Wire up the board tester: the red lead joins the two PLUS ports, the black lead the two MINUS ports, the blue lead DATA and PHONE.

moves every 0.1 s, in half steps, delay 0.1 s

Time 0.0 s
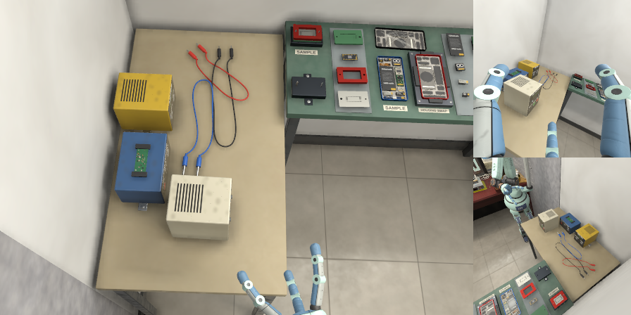C565 R531718296472507596593525525142t500418647i571541647m429541647e499653200

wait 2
B501498502
B501496504
B502494506
B502493508
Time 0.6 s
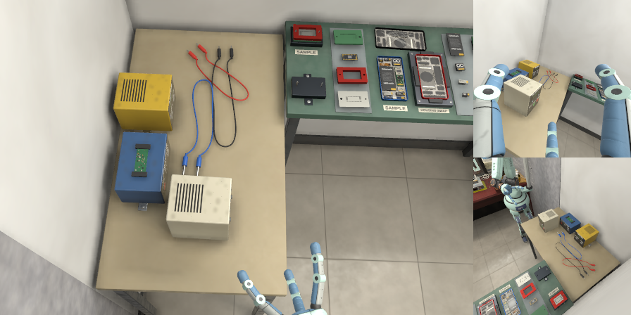C565 R532718296471507596593526526142t500418647i571541647m429541647e499653200

B503491510
B503489512
B504487514
B505486516
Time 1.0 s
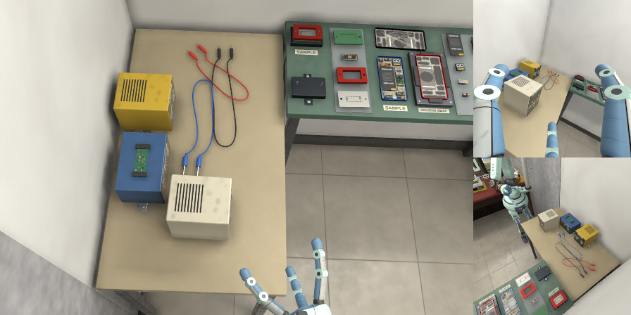C565 R533718298468507595592525529142t500418647i571541647m429541647e503653200

B505484517
B506482519
B506481521
B507480522
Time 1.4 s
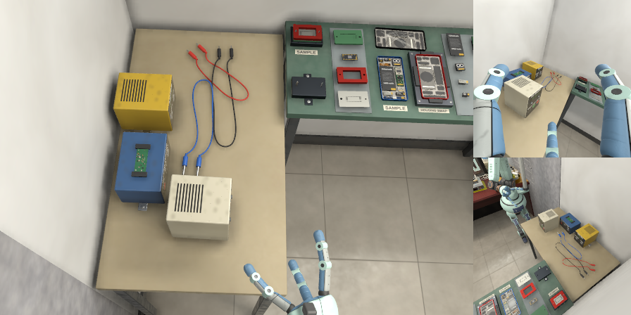C565 R534718301463507593591525534142t500418647i571541647m429541647e510653202

B507478524
B508476525
B509474528
B509473530
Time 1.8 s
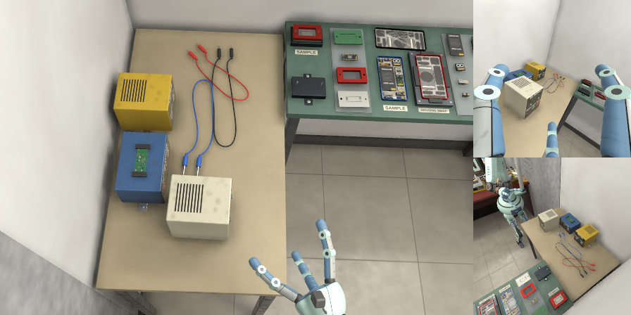C565 R536718306456507590588525541142t500418647i571541647m429541647e519653205

B509472530
B510471531
B511470533
B511468535
